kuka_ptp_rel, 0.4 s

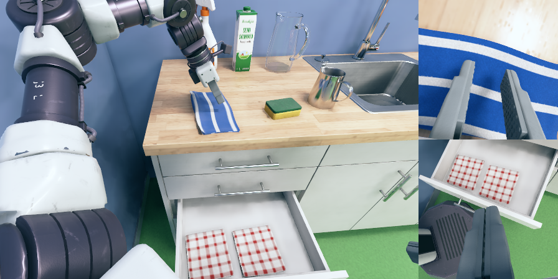R joints 89 55 -58 134 -71 19 -80, 406 -96 470, 11 64 -76, 99 -17 0, 0. L joints 133 57 -125 85 -68 27 -98, 573 395 474, 33 -26 -91, -63 -78 0, 30. Torso joints 559. Head 40 41. Camera 119 55 805, 57 49 -66, 65 -76 0

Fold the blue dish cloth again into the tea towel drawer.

R: GRIP(0.2)
L: PTP_REL {A1 -1.65, A2 0.92, A3 0.22, A4 1.23, A5 1.50, A6 -1.43, A7 0.50}
